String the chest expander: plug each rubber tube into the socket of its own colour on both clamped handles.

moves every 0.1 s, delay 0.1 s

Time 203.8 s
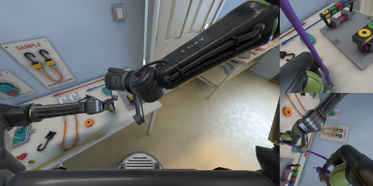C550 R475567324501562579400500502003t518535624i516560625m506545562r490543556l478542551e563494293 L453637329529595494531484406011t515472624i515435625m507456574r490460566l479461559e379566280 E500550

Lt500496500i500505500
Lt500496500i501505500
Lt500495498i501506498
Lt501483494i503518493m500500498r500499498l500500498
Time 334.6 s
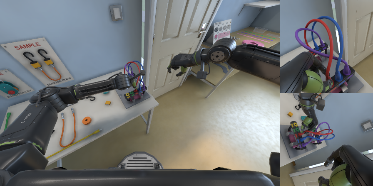C550 R543578356504594534413487548016t516525624i515569625m506543574r490540566l479539560e618537277 L490613361535593514531503405000t515464624i516443625m507456569r490460561l479461555e408572303 E500550

Lt503471487i505528486m500500497l500499498
Li505528486m500500497r500499498l500499498
Lt504470486i505529485m500500497r500499498l500499498
Li505530485
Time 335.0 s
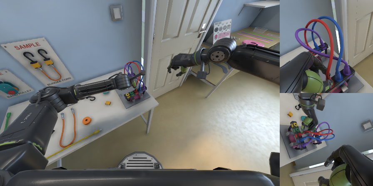C550 R543578356504594534413487548016t516525624i515569625m506543574r490540566l479539560e618537277 L490613361535593514531503405000t515464624i517443625m507456565r490459558l479460552e408572303 E500550

L499501499t504469485i506530484m500499498r499499499l500499499
L498503498t504468485i506531484
L497506498t504466483i506532482r500498499
L497508498499500500500i507532482e498500499
L497508498
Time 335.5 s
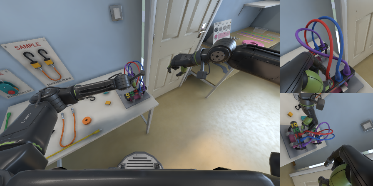C550 R543578356504594534413487548016t516525624i515569625m506543574r490540566l479539560e618537277 L489614361535592515530504405000t515464624i516443625m507455563r490458556l478459551e408572303 E500550

hold
hold
L497510498
L497512497
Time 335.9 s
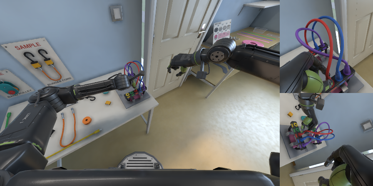C550 R543578356504594534413487548016t516525624i515569625m506543574r490540566l479539560e618537278 L489614362535592515530503405000t515464624i516443625m507455563r490457556l478459551e407572303 E500550

L497515497
L497517497
L496519497
L496520497
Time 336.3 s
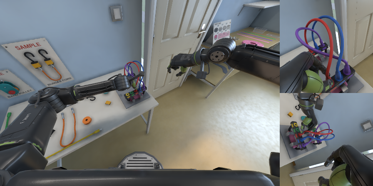C550 R543578356504594534413487548016t516525624i515569625m506543574r490540566l479539560e618537278 L489614362536592515530504405000t516464624i516443625m507455563r490457556l478459551e407572303 E500550

L497518497
hold
hold
L497511497
L498505497
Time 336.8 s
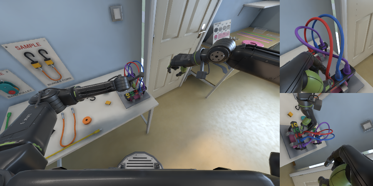C550 R543578356504594534413487548016t516525624i515569625m506543574r490540566l479539560e618537278 L489615362536592516530504405000t516463624i516443625m507455563r490457556l478459551e407573303 E500550

L498499498
L499495498
L499494498
hold
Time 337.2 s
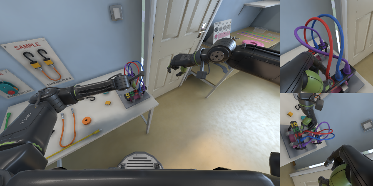C550 R543578356504594533413487548016t516525624i515569625m506543574r490540566l479539560e618537277 L489615361535593514530502405000t515463624i516443625m507455563r490457556l478459551e407572302 E500550

hold
R506494497496503502500t500496500i500503500 Lt504470486i506529485m500500501r499500501
R514490496492505505500 Lt502487494i503513494m500500502r500502503l500500502
R517489496490506506500 Lt500508500i500492500m500501506r500502506l501502507
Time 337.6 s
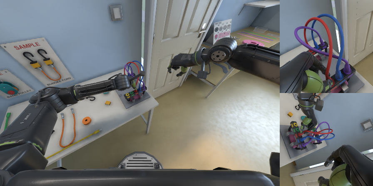C550 R544577355504595531414487550017t516525624i515570625m506543574r490540566l479539560e618537276 L489615361535593513531502405000t515463624i516443625m507455563r490457556l478459551e408572302 E500550

R517489496490507506500 L498495498t500515500i499485500m499501510l500501505
R517489497490507506500 Lt500517501i498483500l500501503
R517489498490507506500 L497499499t500511501i499490501m500500505r500500502l500500502
R517490498490507506500 L490497497t499503500i499498500m500500502r500500502
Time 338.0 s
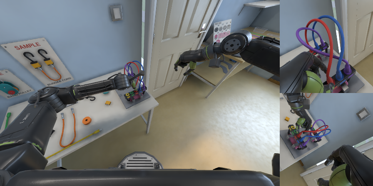C550 R553572354496599515421488561021t516522624i515572625m506544574r490540566l479539560e620537273 L489614361535593514531503405021t515478624i515427625m506456573r490459562l478460557e407572303 E500550

R517490497491507506500 L481493494r500500502
R516489496491506506500 L475488491t500499500r500500502l500500501e477490490
R516489496490506506500 L472483490i500501500r500500502e476487489
R517489497490507506500 L471473490e475484488
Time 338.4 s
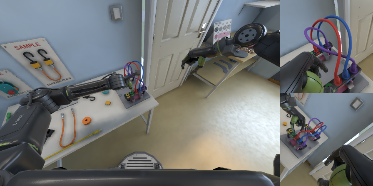C550 R560568352488599502429490570021t516522624i515572625m506544574r490540566l479539560e621537271 L481610358535593514531503405022t515479624i515427625m506456574r490459565l478460559e398568298 E500550

R517490497490507506500 L472466490l501501501e477481488
R518490497491507505500 L472460490e476479486
R518490497491507505500 L472460490e477479485
R517490497490506506500 L472461490e478480484
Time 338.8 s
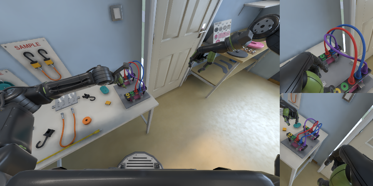C550 R567565351480598490436495577021t516522624i515572625m506544574r490540566l479539560e622537270 L471598355535593514531503405022t515479624i515427625m506456574r490459566l479461560e390562294 E500550

R516490497491506506500 L474463491e480481484
R509493498495504503500 L483476494
L494491497500500500500
R499500499
